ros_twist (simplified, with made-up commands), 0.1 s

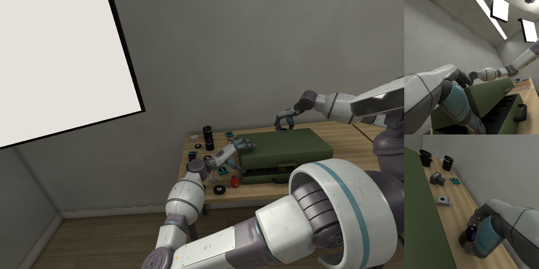R 890 -101 863, 0 1 -100, 88 48 0, 41, tips 22 27 153, 34 87 154, 8 89 154. L 617 223 930, 11 -84 -52, -33 47 -82, 111, tips 21 8 153, 30 -123 155, 6 -123 154. Base. Camera -223 477 1601, 86 -6 -51, -15 -98 -14

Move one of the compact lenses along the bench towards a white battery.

right_twist: {linear: {x: 0.031, y: -0.114, z: 0.069}, angular: {x: 0.00, y: 0.00, z: 0.00}}
right_gripper: {position: 0.026}
right_thumb: {thumb_x: 0.000, thumb_y: 0.000, thumb_z: 0.000}
right_index: {index_x: 0.000, index_y: 0.000, index_z: 0.000}
right_middle: {middle_x: 0.000, middle_y: 0.000, middle_z: 0.000}
left_twist: {linear: {x: 0.000, y: 0.000, z: 0.000}, angular: {x: 0.00, y: 0.00, z: 0.00}}
left_gripper: {position: 0.097}
left_thumb: {thumb_x: 0.000, thumb_y: 0.000, thumb_z: 0.000}
left_index: {index_x: 0.000, index_y: 0.000, index_z: 0.000}
left_middle: {middle_x: 0.000, middle_y: 0.000, middle_z: 0.000}
cmd_vel: {linear: {x: 0.000, y: 0.000}, angular: {z: 0.00}}
